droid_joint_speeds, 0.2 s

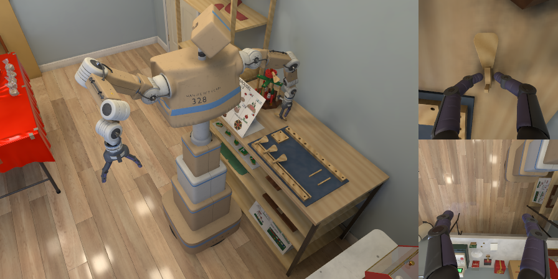R joints -7 132 1 103 -71 38 23, 287 -520 466, 0 0 -100, 0 100 0, 126, tips 0 -74 146, 0 74 147. L joints 17 76 -122 60 15 16 23, 7 664 27, 0 0 -100, -19 98 0, 20, tips 0 19 146, 0 -17 146. Torso joints 688. Base. Camera 1087 -614 1417, -59 37 -72, 51 86 2

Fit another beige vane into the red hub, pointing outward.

[0.00, 0.00, 0.00, 0.00, 0.00, 0.00, 0.00, 0.00, 0.000, 0.000, 0.000, 0.000, 0.000, 0.000, -0.11, -0.13, 0.03, -0.19, 0.06, 0.04, 0.09, 0.83, 0.000, 0.000, 0.000, 0.000, 0.000, 0.000, 0.000, 0.000, 0.000, 0.00]
